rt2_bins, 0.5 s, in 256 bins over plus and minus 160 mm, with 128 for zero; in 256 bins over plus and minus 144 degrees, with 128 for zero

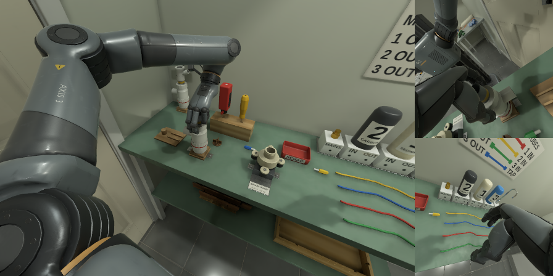R 480 -267 233, 0 0 -100, 87 -49 0, 74, tips 17 1 123, 28 92 125, 6 92 124, -13 40 67. L 506 289 151, 0 0 -100, 99 11 0, 63, tips 17 -7 123, 27 -87 125, 6 -86 125, -13 -40 67. Base. Camera 124 41 483, 65 37 -66, 49 -87 0

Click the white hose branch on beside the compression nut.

0 128 128 128 128 128 128 59 128 128 128 128 128 128 128 128 128 128 128 128 129 128 162 128 128 128 87 128 128 128 128 128 128 128 128 128 128 128 128 128 128 128
